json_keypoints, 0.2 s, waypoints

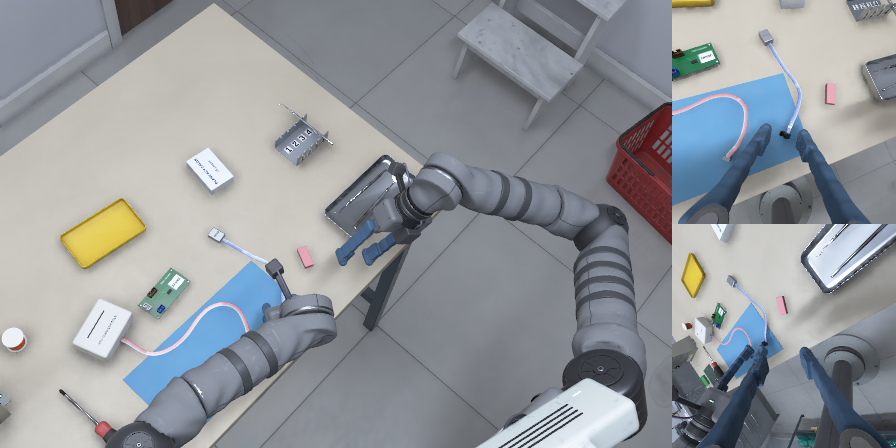R 501 -188 139, 19 46 -87, -33 -80 -50, 50. L 528 -37 54, 43 -17 -89, -33 -94 3, 40. Camera 126 357 1466, 30 -37 -88, -64 -76 10
{"right": {"points": [478.1, -243.4, 243.6, 512.3, -160.5, 156.7, 489.6, -216.4, 122.2]}, "left": {"points": [476.7, -16.0, 160.3, 518.6, -65.1, 54.8, 538.3, -8.5, 53.3]}}

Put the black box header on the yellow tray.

{"right": {"points": [478.1, -243.4, 243.6, 512.2, -160.4, 156.7, 489.5, -216.4, 122.2]}, "left": {"points": [476.6, -20.8, 161.1, 524.0, -65.3, 56.3, 533.0, -9.2, 52.0]}}
